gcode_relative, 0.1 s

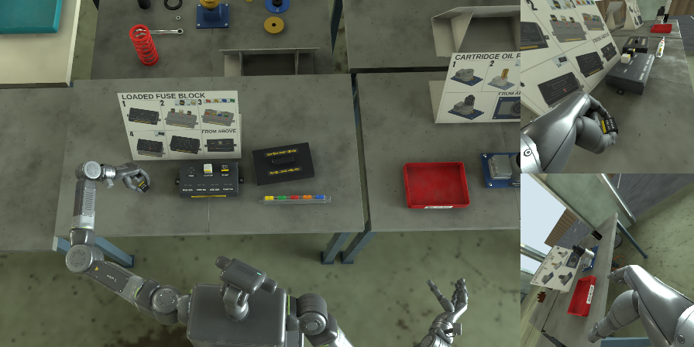R 174 -647 188, 95 20 -24, 12 -95 -30, 96, tips 15 -12 123, 21 106 124, 4 106 125, -13 107 122, -28 104 102. L 492 405 32, -33 -40 -86, -77 64 0, 11, tips 14 -28 124, 16 -64 125, 7 -44 70, -10 -40 62, -21 -40 56. Base. Camera -64 -101 1783, 34 4 -94, 6 -100 -2

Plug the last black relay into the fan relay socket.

T2 G91 G1 X0.0 Y0.0 Z0.0 A0.0 B0.0 C0.0 S0.0
T2 M100 (middle) 0.0 -0.1 -1.8
T2 M100 (ring) 0.1 0.1 -1.3
